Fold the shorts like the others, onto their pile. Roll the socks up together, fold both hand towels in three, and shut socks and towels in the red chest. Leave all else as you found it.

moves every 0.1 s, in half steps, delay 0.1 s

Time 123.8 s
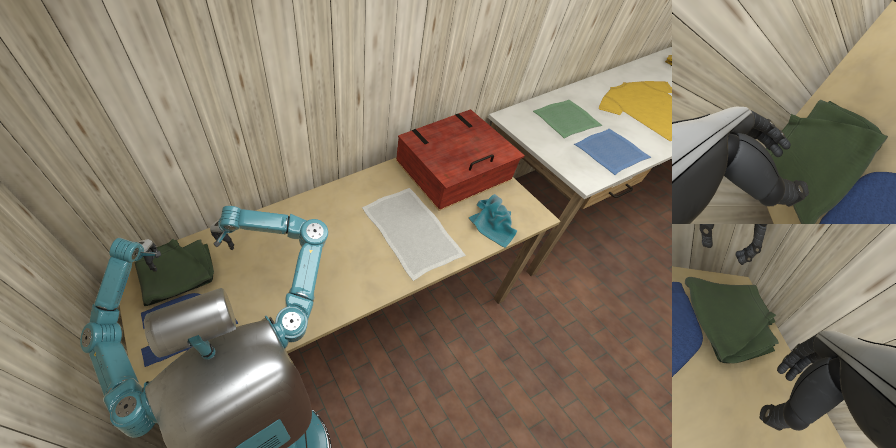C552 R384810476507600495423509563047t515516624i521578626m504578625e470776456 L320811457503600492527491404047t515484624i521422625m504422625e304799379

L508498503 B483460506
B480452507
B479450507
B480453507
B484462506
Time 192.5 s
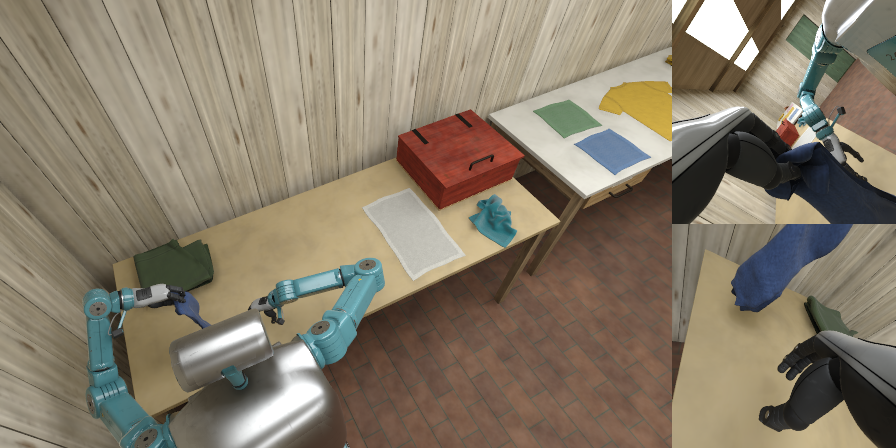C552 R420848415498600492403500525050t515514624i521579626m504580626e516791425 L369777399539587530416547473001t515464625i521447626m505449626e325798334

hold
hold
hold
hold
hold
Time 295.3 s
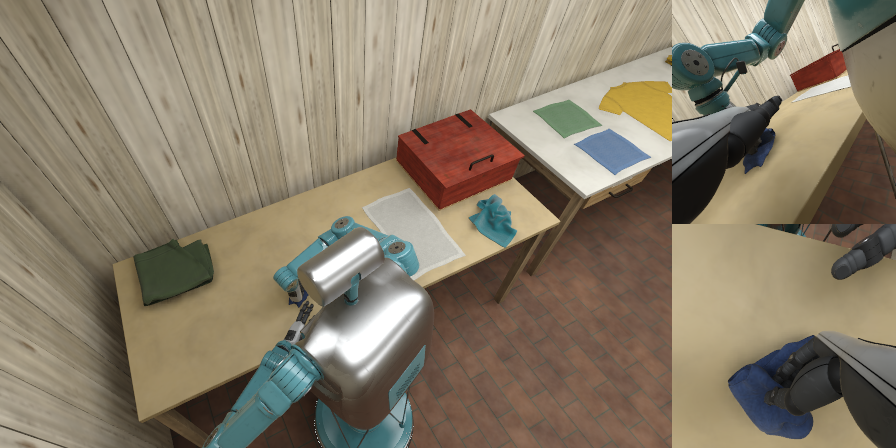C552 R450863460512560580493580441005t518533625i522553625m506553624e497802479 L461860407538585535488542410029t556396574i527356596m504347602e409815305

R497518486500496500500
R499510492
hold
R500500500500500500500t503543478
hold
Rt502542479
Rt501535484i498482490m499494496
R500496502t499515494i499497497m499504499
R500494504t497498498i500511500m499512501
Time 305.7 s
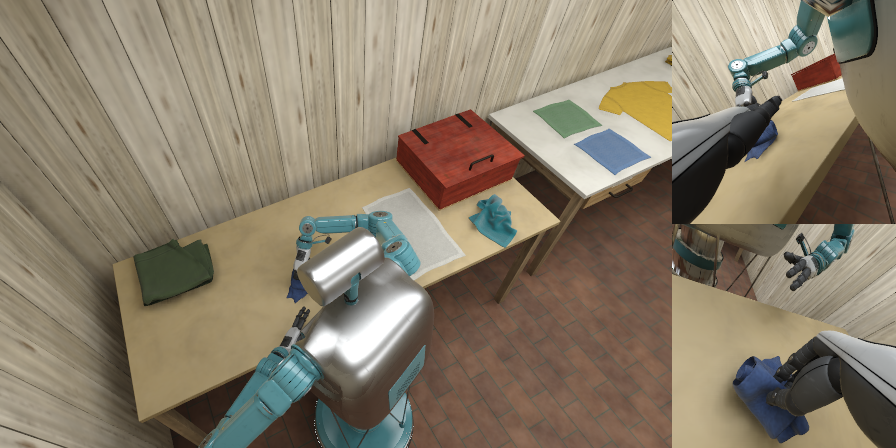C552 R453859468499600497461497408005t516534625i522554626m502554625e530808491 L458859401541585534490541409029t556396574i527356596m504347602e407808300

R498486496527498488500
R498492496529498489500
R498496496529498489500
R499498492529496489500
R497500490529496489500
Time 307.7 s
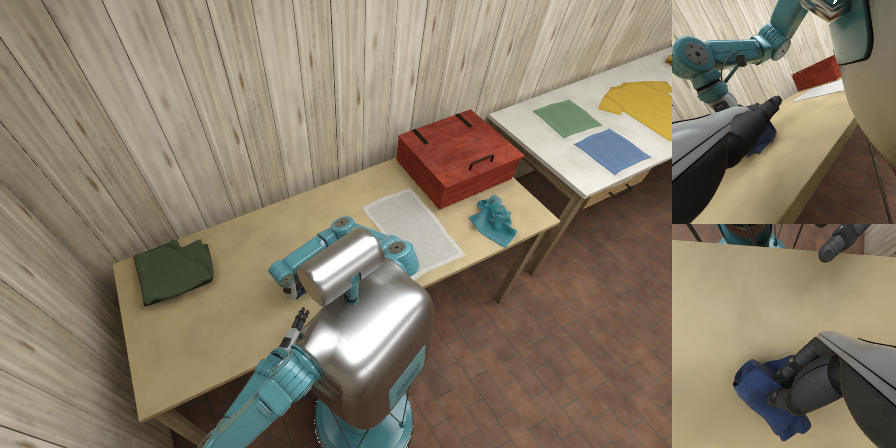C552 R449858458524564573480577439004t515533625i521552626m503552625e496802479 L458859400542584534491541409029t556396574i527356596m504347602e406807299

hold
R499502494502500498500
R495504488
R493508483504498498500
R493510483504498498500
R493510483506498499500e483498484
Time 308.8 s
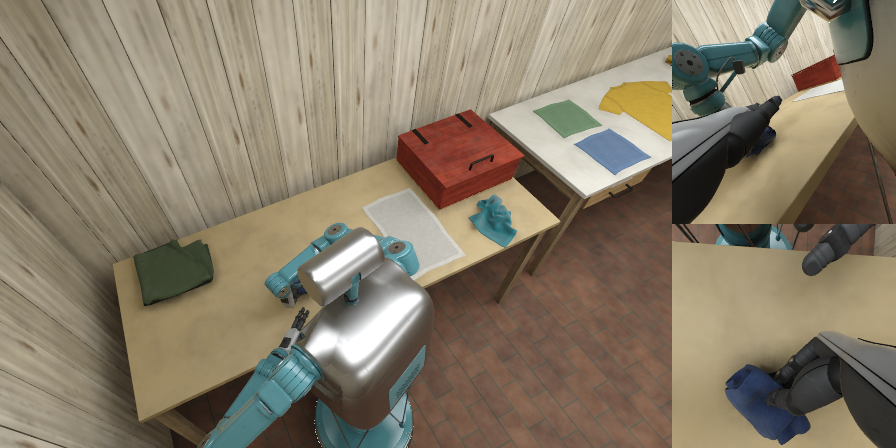C552 R446862451524559577483580443004t515533625i521552626m503552625e491803473 L458859400542584534491541409029t556396574i527356596m504347602e406807299

R495514490502498500500
R497512492
R498508496500498500500
hold
R500500500
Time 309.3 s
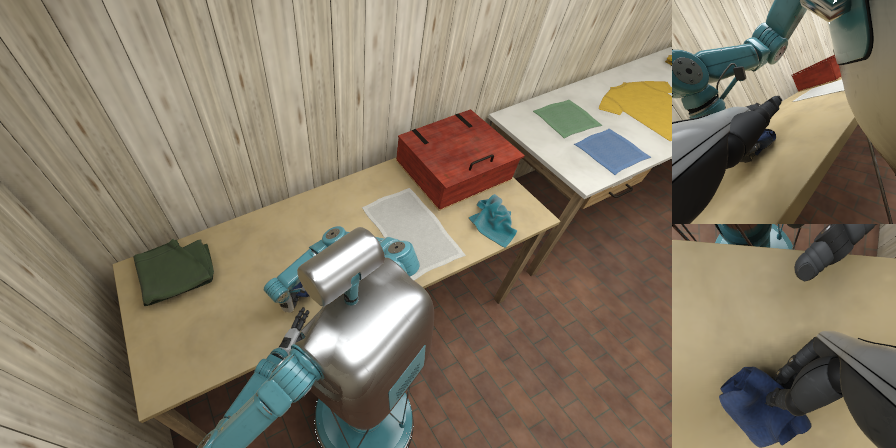C552 R445865449523559578484581444004t515533625i521552626m503552625e489805470 L458859400542584534491541409029t556396574i527356596m504347602e406807299

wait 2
R500498502t504537483i498478489m502491494
Rt501517493i499496496m501503498
R502496504t500497499i500513500m500514500
R502496504t500491499i500518500m499515500
R502496504t500489500i500514499m500513500
R500496504t500492500i500507499m500506500
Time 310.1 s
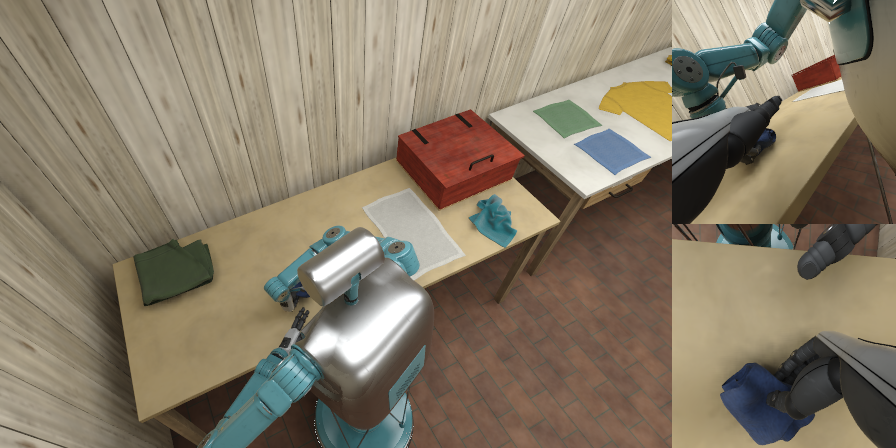C552 R445864450522559578484581443018t515531624i521564626m504564625e489804470 L458859400542584534491541409029t556396574i527356596m504347602e406807299

R500496504t500497500i500501499m500501500
R502496504t500500501i500499500
R502496504t500501500i500501500m500500501
Rt500507499i500498500m500499500
R498498496t501513497i500494499m500496499
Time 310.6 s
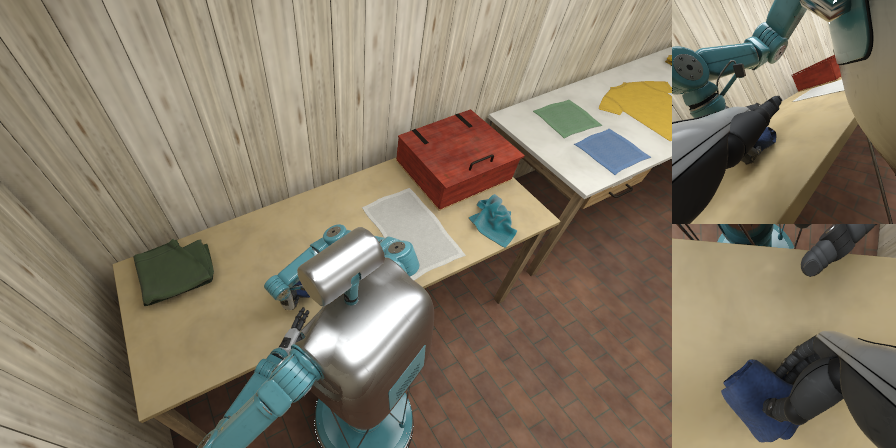C552 R446863451523559578484581443031t515524625i521570625m504570625e490804471 L458859400542584534491541409029t556396574i527356596m504347602e406807299

R495498486t501514497i500492499
R492498473t500508498i500495499
R491498465t500501500i500499500
R491494469496502502500t500497501i500501500
R494488479492504503500t500496502i500502501
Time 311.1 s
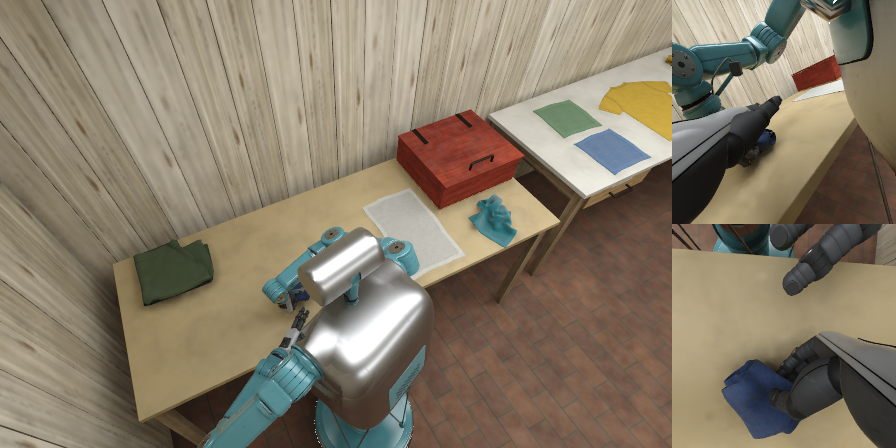C552 R444863446523559578484581443013t516537622i521564624m504566624e487804468 L458859400542584534491541409029t556396574i527356596m504347602e406807299

R497478490486506505500m500500501
R498470496479508506500t500497501
R498466498477510508500t499492501i500503501m500503501
R498464500479510508500i500503500
R500466502479510508500t500494500m500502500
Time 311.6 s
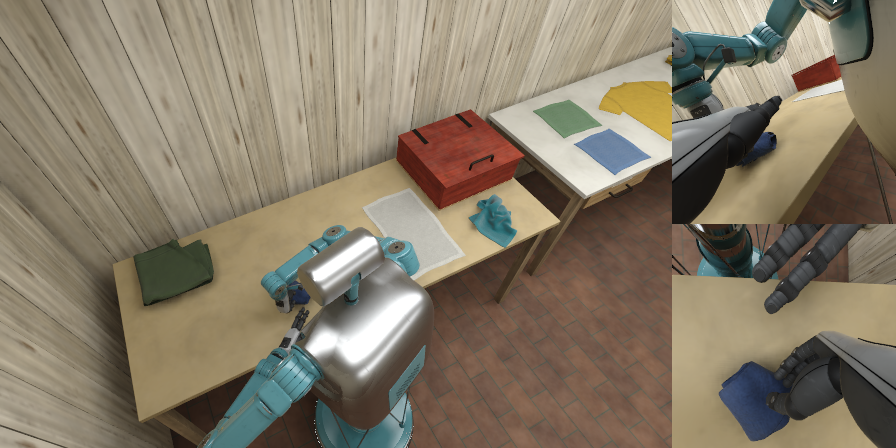C552 R443857442524570567476571434021t515530624i521567625m504567625e490804471 L458859400542584534491541409029t556396574i527356596m504347602e406807299

R500472502479510508500
R502478504481512508500
R502480504485514511500
R504482504485516513500
R503482506485516513500
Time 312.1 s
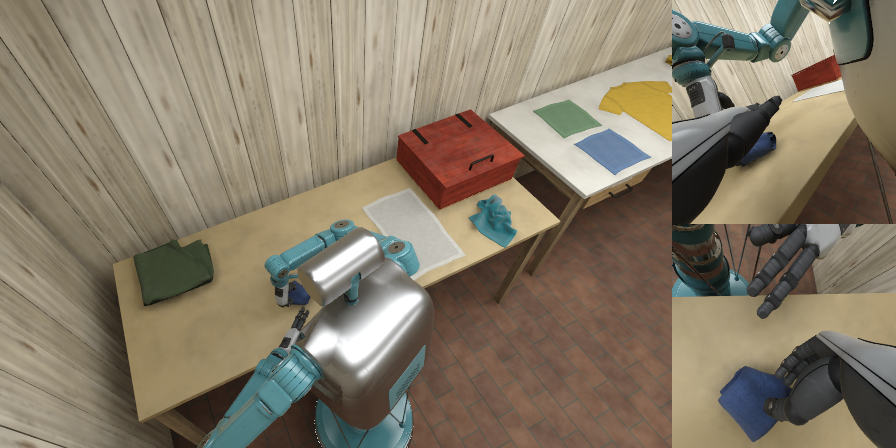C552 R443851442523582552465557426029t515525624i521569625m504569625e496803477 L458859400542584534491541409029t556396574i527356596m504347602e406807299

R505482509485516511500
R507484509485516511500
R507484509485516511500
R509484511485514511500
R509486513485514513500
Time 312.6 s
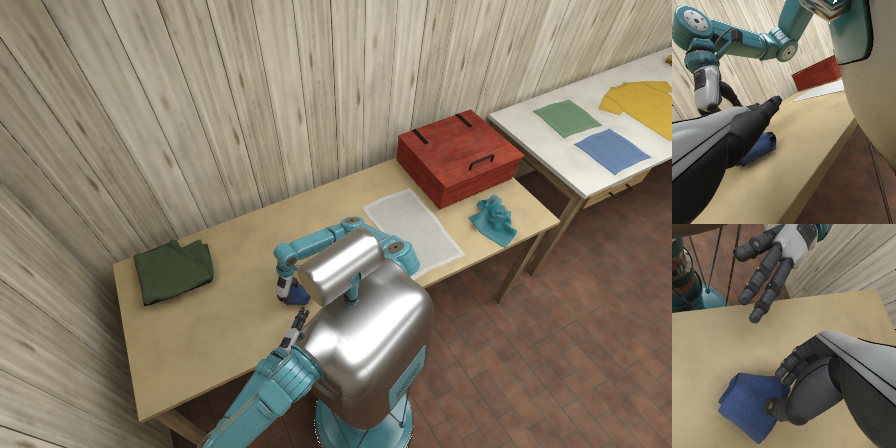C552 R444846444520591537448542426029t515525624i521569625m504569625e505805483 L458859400542584534491541409029t556396574i527356596m504347602e406807299

R511488513485516513500
R513488515485516511500
R513488515485516511500
R513490517485516513500
R515492517485516513500
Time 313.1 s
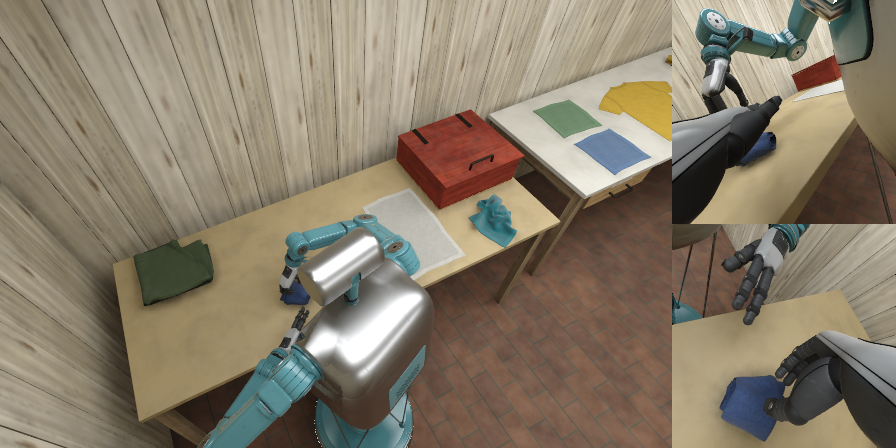C552 R447843447514597521434525429029t515525624i521569625m504569625e517807488 L458859400542584534491541409029t556396574i527356596m504347602e406807299

R516492520485514511500
R516494520487514511500
R515496517487514509500
R513498515489512509500
R509500513491508507500
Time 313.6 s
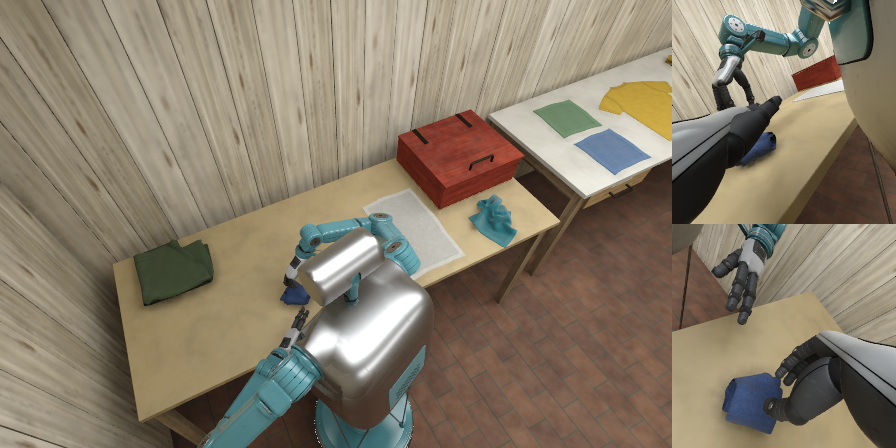C552 R451840451504600505422506438029t515525624i521569625m504569625e531809490 L458859400542584534491541409029t556396574i527356596m504347602e406807299

R507500511493506505500
hold
R502500502
hold
hold
hold
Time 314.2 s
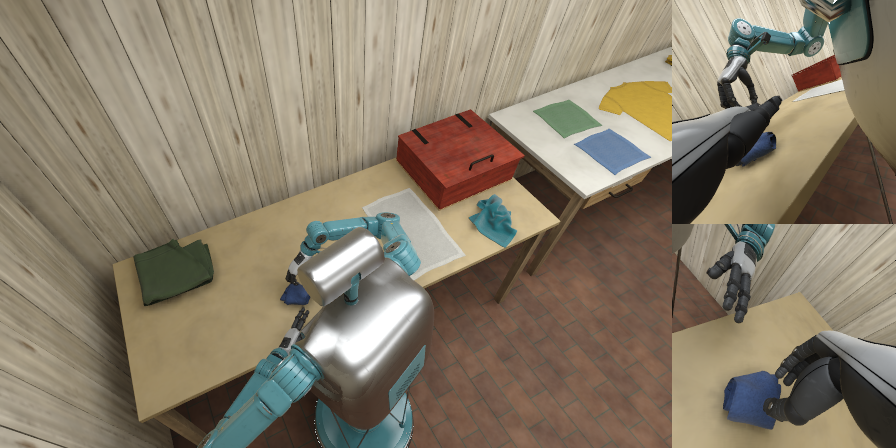C552 R453840453500600500419500442029t515525624i521569625m504569625e536809491 L458859400542584534491541409029t556396574i527356596m504347602e406807299

Lt506504502i499503504
Lt521524515i498512513m500508508
Lt519553533i496524520m500524517
Lt491579544i496530521m500534519
Lt447589535i497521513m500533514
Lt444564516i498515507m500520506
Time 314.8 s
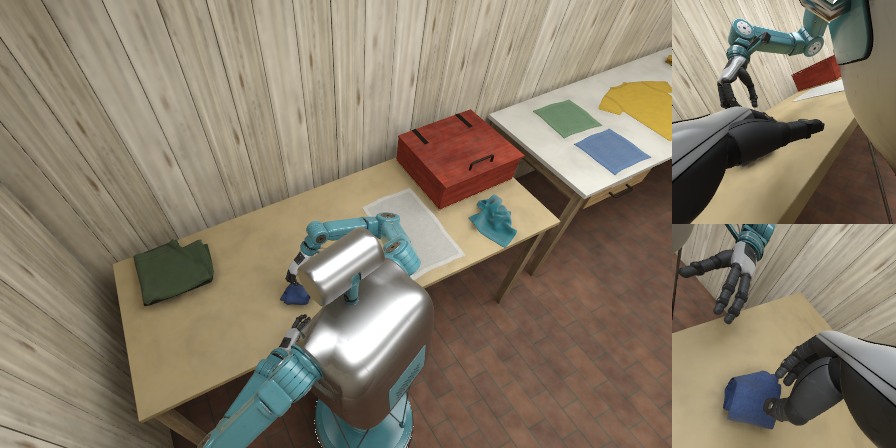C552 R453840453500600500419500442029t515525624i521569625m504569625e536809491 L458859400542584534491541409056t574446608i523379617m504371619e406807299

Lt465533502m500512502
Lt489515497
Lt493506498
B499497499
B498491496
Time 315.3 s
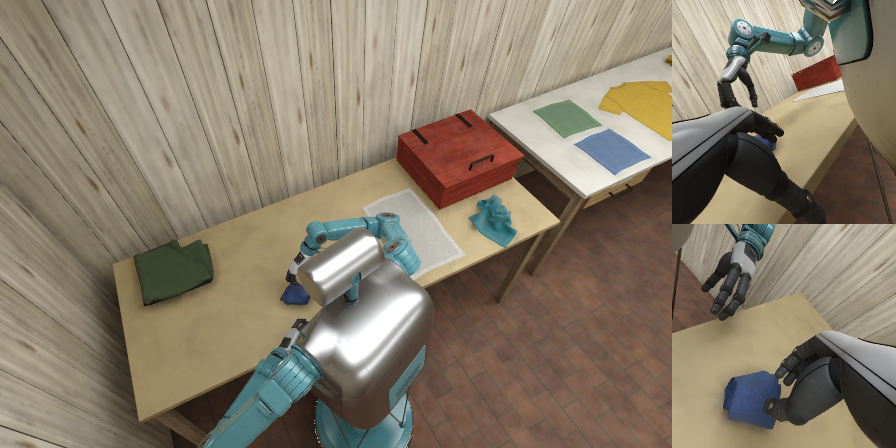C552 R453840453500600501419500442029t515525624i521569625m504569625e536809491 L458859400542584534491541409096t518512623i521394624m504393625e406807299

B496483491
B493474487
B491466484
B489459481
B487453477
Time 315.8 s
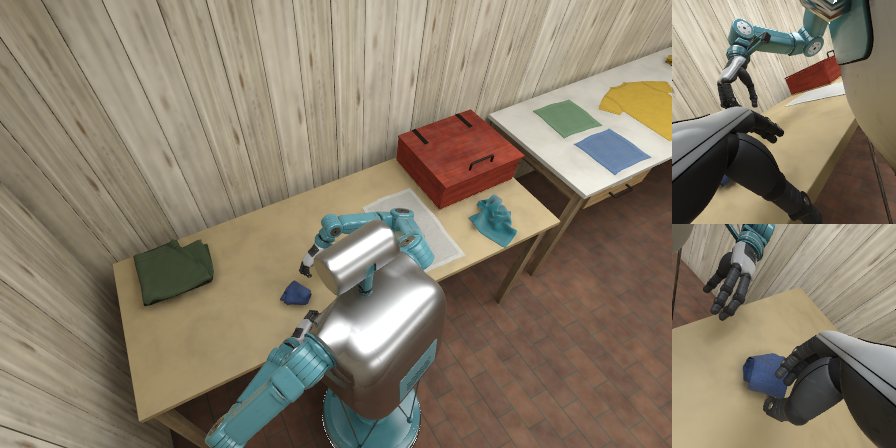C552 R468840463500600501416500445029t515525624i521569625m504569625e550809496 L470859409543584532487541410096t516512623i521394624m504393625e413807309

B485448474
B484443472
B483439471
B482437469
B481435468
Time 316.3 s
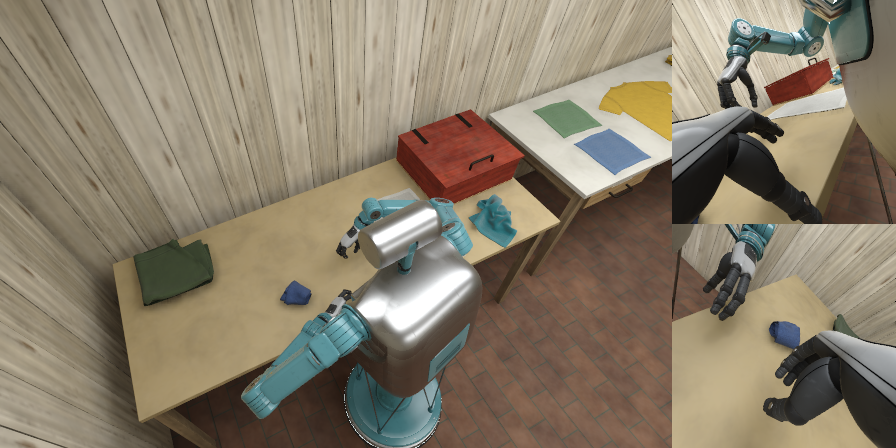C552 R505840484500600500411500455029t515525624i521569625m504569625e589809508 L502859431546584527477541412096t516512623i521394624m504393625e434807336

B481434468
B481434468
B482436469
B483439470
B484442471
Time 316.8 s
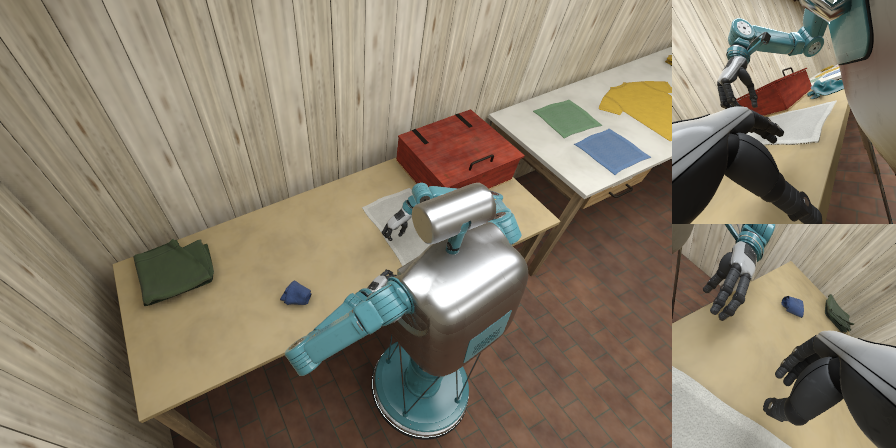C552 R552840504500600500406500466029t515525624i521569625m504569625e638809516 L542859451549585521466541415096t516512623i521394624m504393625e463807365

B485446473
B486451476
B488457479
B490464483
B492471486
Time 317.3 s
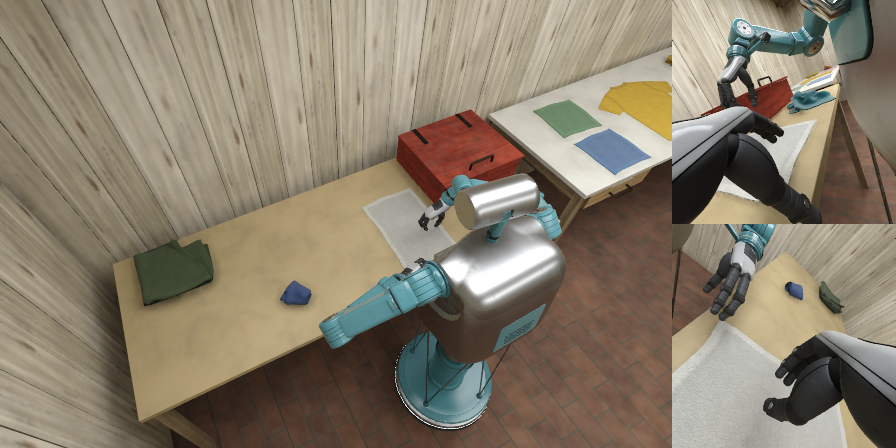C552 R589840514500600500403500475029t515525624i521569625m504569625e678809519 L574859462551585516459541419096t515512623i521394624m504393625e488807386

B495479490
B497487493
hold
hold
hold
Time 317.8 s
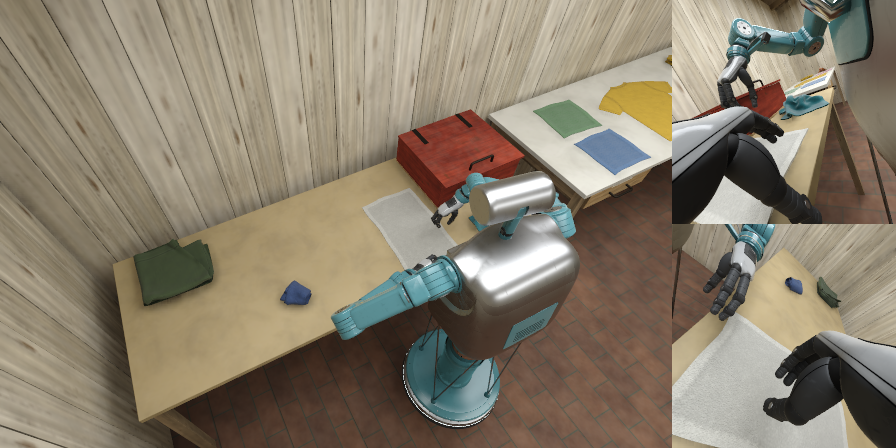C552 R600840517500600500403500478029t515525624i521569625m504569625e691809519 L584859465551585515456541420096t515512623i521394624m504393625e497807392

hold
hold
hold
hold
hold
hold
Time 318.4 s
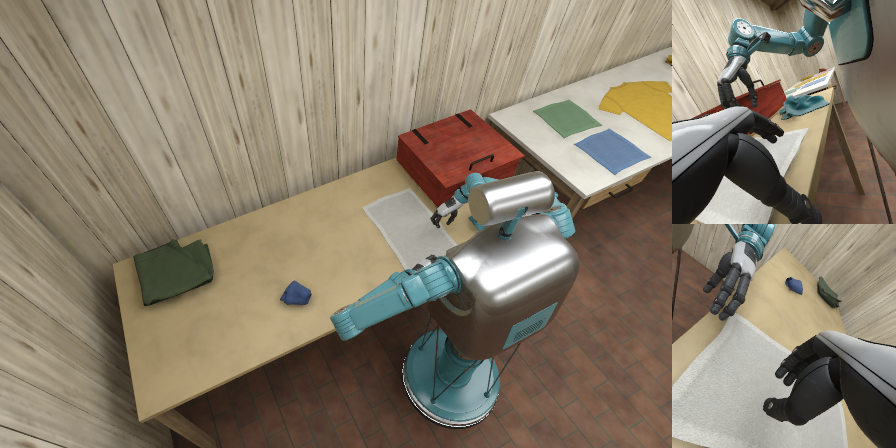C552 R599840517500600500403500478029t515525624i521569625m504569625e691809519 L583859465551584515456541420096t515512623i521394624m504393625e497807392

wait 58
Rt500499500i500501500m500501500 Lt500498501i500501501m500501500
R502500500500504500500t500497500i500503500m500503500 L498500504500498502500t500489501i500511501m500506500
R504502500500510500500 L493500507498496504500t500484501i500517501m500512500
R508504499500516500500 L491498511495492508500t500488500m500512500
R510506499500520500500 L489498515495490510500t500493500i500511500m500512500
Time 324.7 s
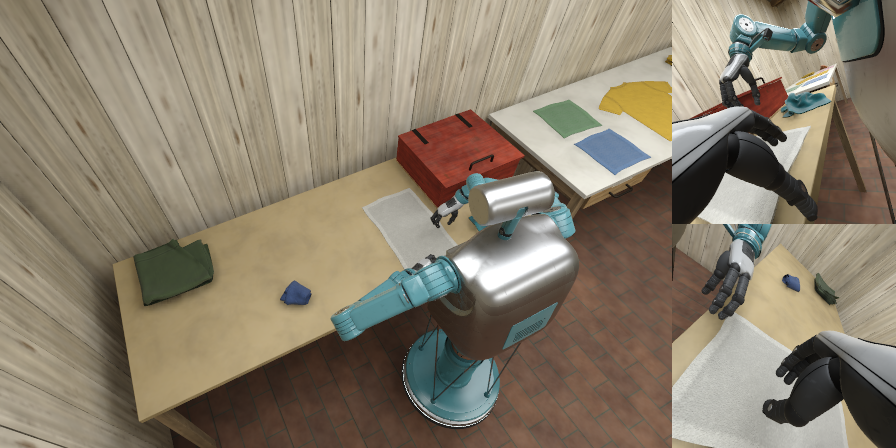C552 R600841517500600500402500483034t515522624i521571625m504572625e692809518 L582859466549586515457539418080t515501625i521408625m504403625e498807392

R512508499500524500500 L486498517493488511500i500512500m500512500
R514508497500528500500 L484498519493486513500t500498498i500513500m500512500
R514510495500530500500 L484496521493484515500t500492500i500511500m500512500
R515512493500530500500 L484498521493484515500t500488500i500505500m500512500
R515514493500530500500 L484498519493484513500t500488500i500503500m500505500
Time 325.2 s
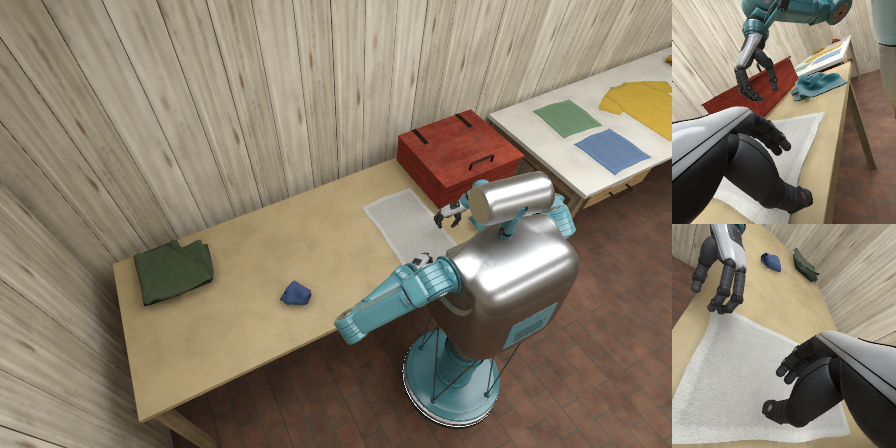C552 R603843516500600500400500504035t515522624i521572625m504572625e697811515 L578858471538591515463530412056t515493624i521425625m504420625e500812391

R515514493500530500500 L486498517493484513500t500490500m500504500
R515514491500530500500 L488498517493486515500t500494499i500507499m500504499
R513514491500530500500 L488498517493486515500t499500500i500501500m500502500
R511516489500530500500 L489498515493484515500t500498500i500501500
R511516489500530500500 L489498513493484513500t501485497i500507498m500504499
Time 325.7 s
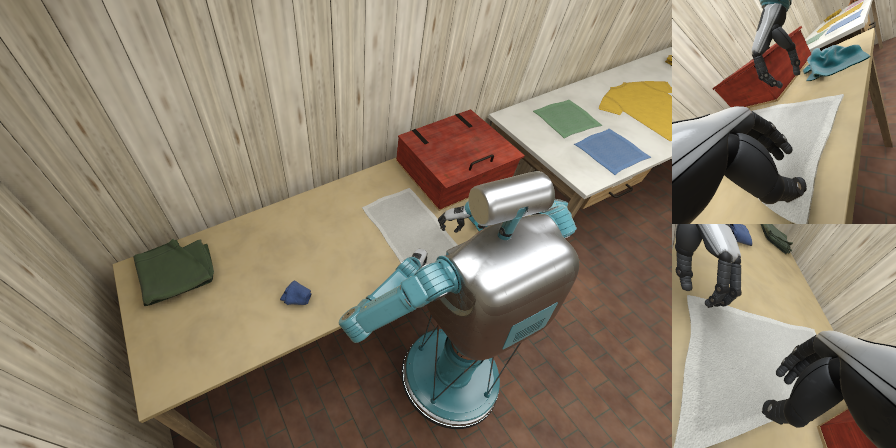C552 R607846514500600500405500532035t515522624i521572625m504572625e700815510 L574858475524596512473519406035t515480624i521431625m504428625e504817395

R511516487500530500500 L491500513493486513500t500498500i500498500m500500501
R509516485500530500500 L493500511493486515500i500496501m500499501
R510518483500530500500 L493500511493484513500m500498500
R512518481500530500500 L493500509491482509500
R512518479500530500500 L493504509491482507500
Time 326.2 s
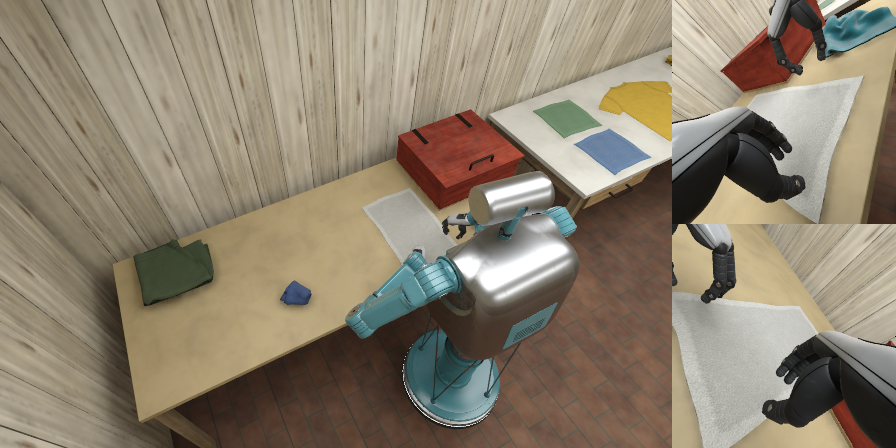C552 R610851510500600500420500560035t515522624i521572625m504572625e700821504 L571858479509599508487509401034t515478624i521428625m504428625e509824401

R512520479500530498500 L493508509491480507500
R512524479500530498500 L493510509491480507500
R512526479500530500500 L493512507493480505500
R510528479500530500500 L495516506493480505500
R510532481502530500500 L498518502493482505500
